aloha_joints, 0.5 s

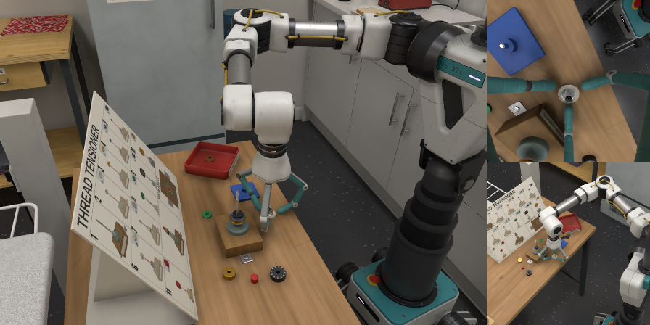R joints 98 35 -98 100 -89 83 133, 509 -65 -20, -1 0 -100, -37 93 0, 42, tips 0 -27 167, 24 14 167, -24 14 167. Torso joints 271. Camera 867 518 640, -36 -73 -58, -90 44 1
[1.716, 0.608, -1.716, 1.738, -1.558, 1.447, 2.316, 0.24, 0.000, -0.027, 0.167, 0.024, 0.014, 0.167, -0.024, 0.014, 0.167, 0.271]

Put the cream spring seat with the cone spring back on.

[1.715, 0.608, -1.716, 1.739, -1.560, 1.446, 2.316, 0.18, 0.000, -0.024, 0.167, 0.021, 0.012, 0.166, -0.021, 0.012, 0.166, 0.271]
